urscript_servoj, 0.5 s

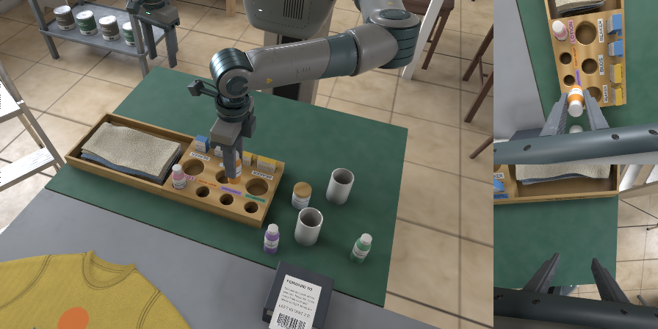R joints 98 57 -83 135 -78 96 -91, 428 -262 928, 0 0 -100, -18 -98 0, 66. L joints 100 18 -97 70 100 -89 -36, 719 96 912, 0 0 -100, -100 -4 0, 31. Torso joints 591. Camera 1239 329 1579, -61 -24 -76, -38 92 2
servoj([1.7048, 0.9964, -1.4537, 2.3563, -1.3619, 1.6833, -1.5885]) # right
rq_move(123) # right
servoj([1.7417, 0.3133, -1.6998, 1.2304, 1.7471, -1.5574, -0.6260]) # left
rq_move(193) # left
set_torso([0.591])

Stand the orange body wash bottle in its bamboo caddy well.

servoj([1.7051, 0.9951, -1.4535, 2.3565, -1.3611, 1.6830, -1.5869]) # right
servoj([1.7056, 0.1191, -1.7041, 1.0155, 1.7408, -1.5408, -0.6464]) # left
rq_move(199) # left
